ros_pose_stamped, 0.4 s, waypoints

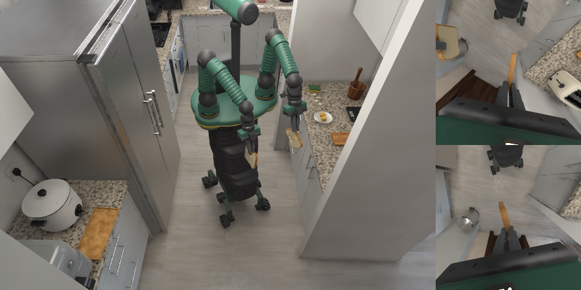R 465 -113 1227, 29 0 -96, 0 100 0, 6. L 494 125 1324, 31 0 -95, 1 100 0, 7. Base. Camera 1295 -596 2352, -63 22 -74, 39 92 -5
right_pose: {position: {x: 0.4647, y: -0.1126, z: 1.2273}, orientation: {x: 0.000, y: 0.989, z: 0.001, w: 0.148}}
right_gripper: {position: 0.0059}
left_pose: {position: {x: 0.4938, y: 0.1254, z: 1.3236}, orientation: {x: 0.005, y: 0.987, z: -0.001, w: 0.158}}
left_gripper: {position: 0.0066}
base: {forward: 0.0000, left: 0.0000, turn_left: 0.000}

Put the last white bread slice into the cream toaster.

right_pose: {position: {x: 0.4648, y: -0.1129, z: 1.2273}, orientation: {x: 0.000, y: 0.989, z: 0.001, w: 0.148}}
right_gripper: {position: 0.0077}
left_pose: {position: {x: 0.4942, y: 0.1261, z: 1.3236}, orientation: {x: 0.008, y: 0.987, z: -0.004, w: 0.159}}
left_gripper: {position: 0.0087}
base: {forward: 0.0125, left: -0.0008, turn_left: 0.052}
